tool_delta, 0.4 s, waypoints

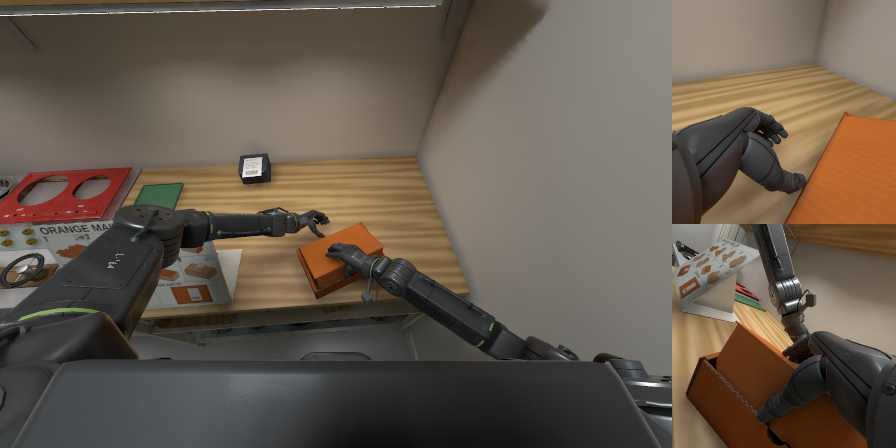R 6 625 272, -42 90 13, -61 -39 69, 75, tips 12 -4 105, 18 83 106, 4 84 106, -11 89 103, -24 81 89. L -40 663 427, 65 74 -16, -13 -9 -99, 53, tips 12 -6 104, 18 -72 105, 3 -71 105, -10 -73 102, -23 -74 91. Base. Head 0 56. Camera 1589, 0 83 56, 100 0 0

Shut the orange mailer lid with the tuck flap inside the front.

R500493503519501503493t499504501i500498500m500498500 L500500500500500500499t500500500i500500500m500500500l500500500 B500500500
